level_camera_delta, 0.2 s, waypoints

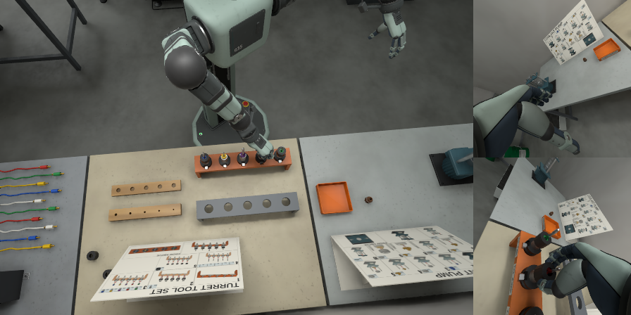R 93 937 358, 0 100 0, 83 1 -55, 27, tips 11 19 104, 20 58 105, 6 59 105, -9 35 49. L 488 732 665, 0 100 0, -61 0 80, 81, tips 13 10 103, 18 -89 104, 3 -89 105, -11 -90 102. Base. Camera 1087, 0 94 34, 100 0 0

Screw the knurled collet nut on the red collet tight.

R500501501500538500485t503514497i499491497m499492497r500501498 L500500500 B500500500
